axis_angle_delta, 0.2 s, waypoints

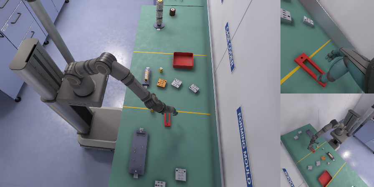R 608 -96 67, 0 1 -100, 100 7 0, 55, tips 13 6 104, 20 73 105, 5 73 105. Base. Camera 549 -554 1142, -11 48 -87, 99 12 -6

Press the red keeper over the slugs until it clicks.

position: -0.3 0.6 -3.0; rotation: -0.82 -0.57 -0.01 0.6; gripper: 4.7; thumb: 0.0 0.5 0.0; index: 0.0 -0.5 0.0; middle: 0.0 -0.4 0.0
